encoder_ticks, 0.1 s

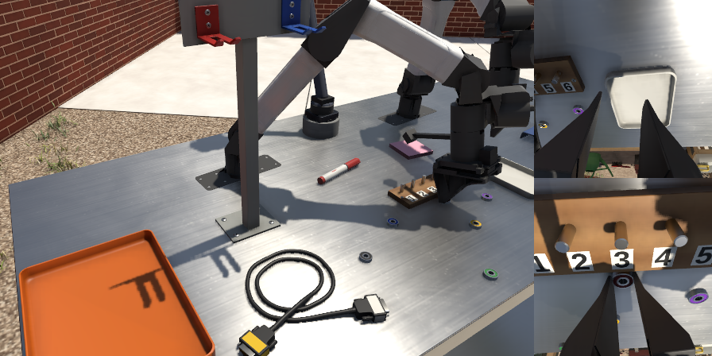R joints 40 39 76 53 99 33, 405 -17 814, 25 1 -97, -9 100 -1, 21. L joints 23 5 107 52 90 -1, 354 177 884, 25 -11 -96, 41 91 0, 42. Camera 766 -709 1276, -70 49 -52, 57 82 0
2498,2488,2916,2655,3170,2427,21,2308,2107,3266,2637,3071,2034,42

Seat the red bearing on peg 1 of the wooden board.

2498,2479,2907,2680,3166,2404,11,2308,2107,3266,2637,3071,2034,42
